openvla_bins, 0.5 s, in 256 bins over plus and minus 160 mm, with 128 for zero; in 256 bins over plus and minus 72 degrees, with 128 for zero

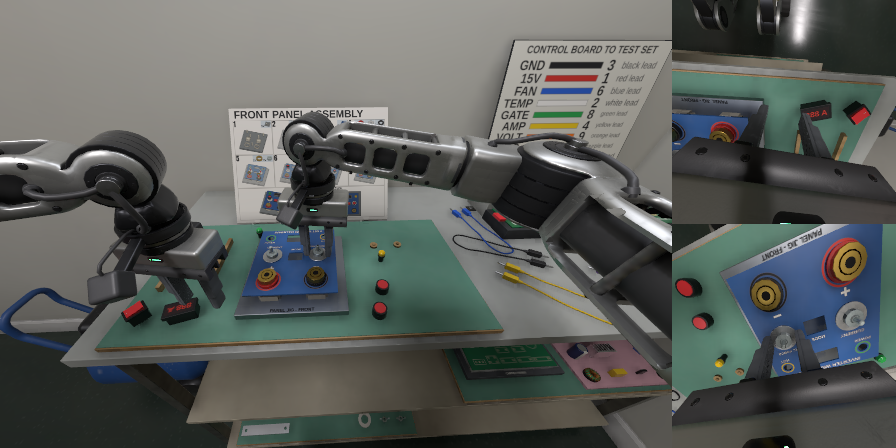R -36 48 437, 0 80 60, -100 -5 6, 31. L -208 112 345, 0 80 60, -99 -7 9, 44. Base. Camera 377, 0 -80 -60

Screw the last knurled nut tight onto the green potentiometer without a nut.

128 128 128 128 53 72 71 128 128 128 128 128 128 101 128 128 128
